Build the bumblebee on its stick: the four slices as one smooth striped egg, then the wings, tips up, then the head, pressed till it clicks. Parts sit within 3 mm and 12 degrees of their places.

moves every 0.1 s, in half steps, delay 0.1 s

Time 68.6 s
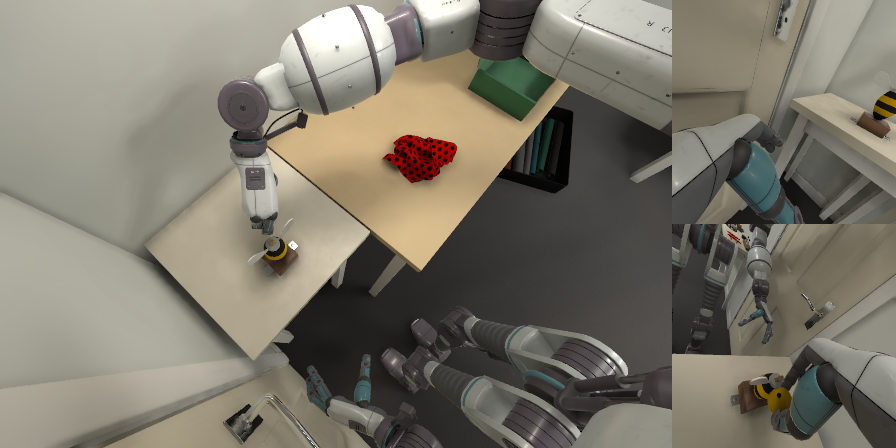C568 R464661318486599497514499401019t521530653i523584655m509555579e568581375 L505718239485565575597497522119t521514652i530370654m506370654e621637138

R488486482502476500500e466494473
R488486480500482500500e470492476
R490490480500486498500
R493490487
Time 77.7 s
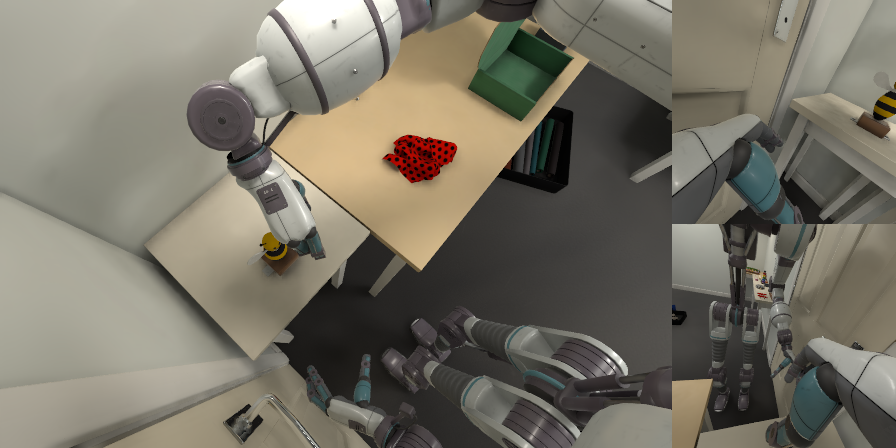C568 R491636302524597508532500405048t522511653i521604655m509555593e561561371 L505718239485565575597497522119t521514652i530370654m506370654e621637138

done
